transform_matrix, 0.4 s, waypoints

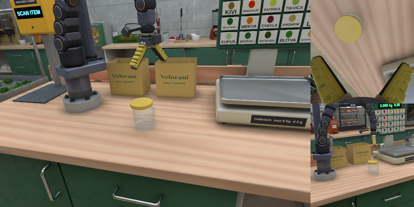R 361 92 208, 0 0 -100, 1 100 0, 88. Camera 814 -336 352, -66 64 -41, 71 70 -6
matrix: -1.000 0.007 0.003 0.361 0.007 1.000 -0.003 0.092 -0.003 -0.003 -1.000 0.208; gripper: 0.088

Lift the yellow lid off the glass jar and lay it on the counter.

matrix: -1.000 0.008 0.003 0.348 0.008 1.000 -0.007 0.049 -0.003 -0.007 -1.000 0.166
